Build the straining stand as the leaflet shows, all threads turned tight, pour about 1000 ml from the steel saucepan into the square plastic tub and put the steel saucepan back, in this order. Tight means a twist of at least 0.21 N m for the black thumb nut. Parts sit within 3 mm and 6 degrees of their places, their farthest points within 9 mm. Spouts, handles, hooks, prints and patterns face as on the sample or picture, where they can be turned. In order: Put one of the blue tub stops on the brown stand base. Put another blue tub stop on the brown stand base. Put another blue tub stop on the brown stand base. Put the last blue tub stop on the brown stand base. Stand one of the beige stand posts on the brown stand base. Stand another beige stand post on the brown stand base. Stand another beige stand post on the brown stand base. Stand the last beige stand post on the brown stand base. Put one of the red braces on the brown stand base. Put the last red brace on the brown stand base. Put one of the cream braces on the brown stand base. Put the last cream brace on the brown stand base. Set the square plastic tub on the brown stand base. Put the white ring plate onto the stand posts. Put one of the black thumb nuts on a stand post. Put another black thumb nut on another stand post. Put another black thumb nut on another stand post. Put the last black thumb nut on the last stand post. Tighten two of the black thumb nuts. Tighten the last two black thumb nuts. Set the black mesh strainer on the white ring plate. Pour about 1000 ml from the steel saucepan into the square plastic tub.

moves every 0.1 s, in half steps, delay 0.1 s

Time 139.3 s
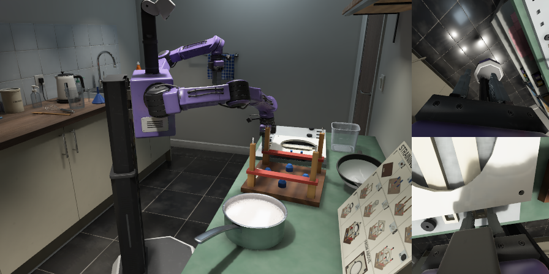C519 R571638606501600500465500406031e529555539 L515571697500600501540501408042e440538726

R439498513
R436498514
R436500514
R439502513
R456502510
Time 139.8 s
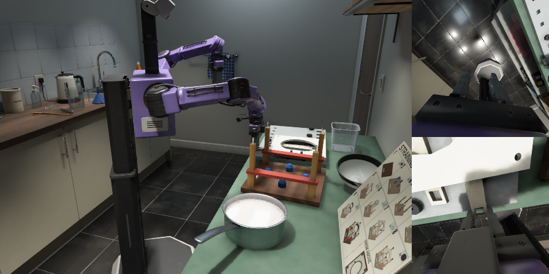C519 R558638609501600500465500406031e529552536 L515571697500600500540501408042e440538726

hold
hold
hold
hold
R500500500500500500513
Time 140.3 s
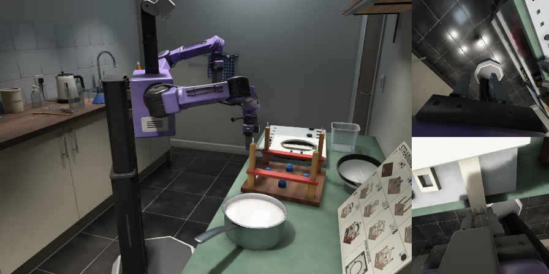C519 R553638610501600500465500406031e529551536 L515571697500600501540501408042e440538726

hold
hold
hold
R501484498
R500456500
R501440498500508500500
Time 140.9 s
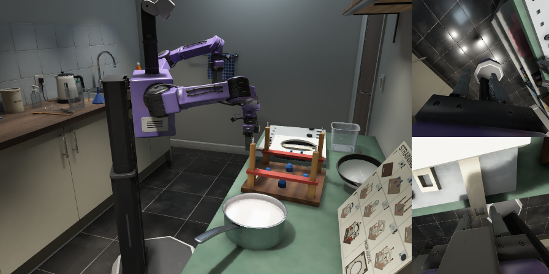C519 R553638610501600500465500406044e529551536 L515571697500600501540501408042e440538726

R504442498500520500500
R507462497500534500500
R509480497500544500500
R509492497500550500500
R509498497500550500500
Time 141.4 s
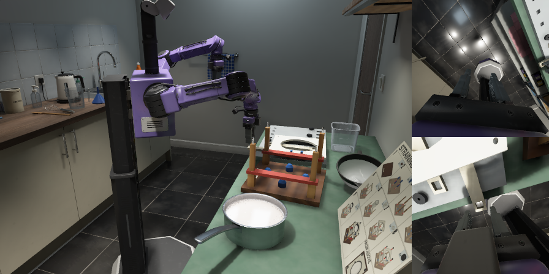C519 R553629610501600500455500411044e528546534 L515571697500600501540501408042e440538726

R509500497500550500500
R509500497500550500500
R510500495500550500500
R510500495500550500500
R510500495500550500500
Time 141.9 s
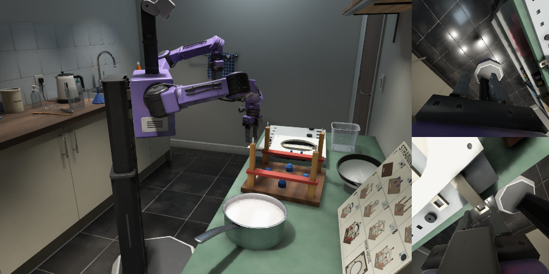C519 R556628609501600500424500435044e528547534 L515571697500600501540501408042e440538726

R509500497500550500500
R509500497500550500500
R509500497500550500500
R510500495500550500500
R510500495500550500500
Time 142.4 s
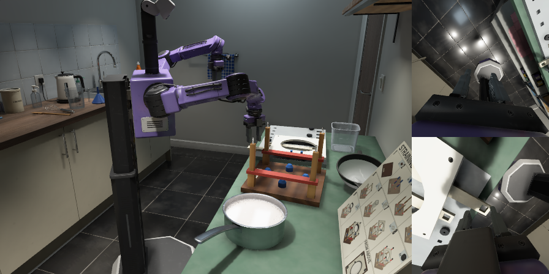C519 R558628608500600499406500466044e528548534 L515571697500600501540501408042e440538726

R510500495500550500500
R509500497500550500500
R509500497500550500500
R509500497500550500500
R510500495500550500500
